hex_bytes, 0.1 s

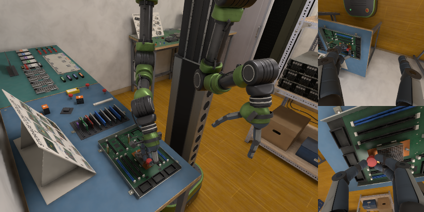R 7 645 539, 1 100 -3, -51 3 86, 15, tips 0 -17 145, 12 17 146, -12 14 146. L 287 448 486, -31 95 5, 66 25 -71, 126, tips 0 75 145, 12 -74 147, -12 -74 147. Base. Camera 702, 4 57 82, 100 -7 0

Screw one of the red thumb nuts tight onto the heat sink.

8018007F27FB7FB6CAE148007C680D80083480D800827807800800800800800800000800800800800800800800800800800800800
